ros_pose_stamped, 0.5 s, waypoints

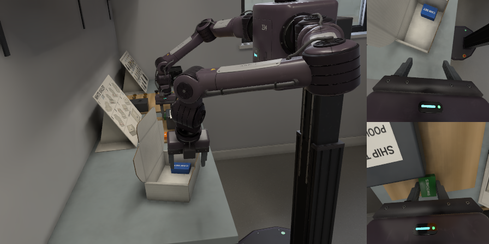R 453 -543 890, 0 0 -100, 98 -19 0, 39. L 456 242 1030, 2 -41 -91, -100 6 -5, 80. Base. Camera 542 1005 1476, -10 -92 -38, -99 14 -8
right_pose: {position: {x: 0.4530, y: -0.5431, z: 0.8896}, orientation: {x: -0.771, y: -0.637, z: 0.000, w: 0.000}}
right_gripper: {position: 0.0389}
left_pose: {position: {x: 0.4558, y: 0.2418, z: 1.0305}, orientation: {x: 0.666, y: -0.716, z: 0.159, w: 0.134}}
left_gripper: {position: 0.0798}
base: {forward: 0.0000, left: 0.0000, turn_left: 0.000}

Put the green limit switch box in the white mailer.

right_pose: {position: {x: 0.4520, y: -0.5375, z: 0.9948}, orientation: {x: -0.771, y: -0.637, z: 0.000, w: -0.001}}
right_gripper: {position: 0.0256}
left_pose: {position: {x: 0.4557, y: 0.2419, z: 1.0306}, orientation: {x: 0.666, y: -0.716, z: 0.160, w: 0.135}}
base: {forward: 0.0000, left: 0.0002, turn_left: 0.000}
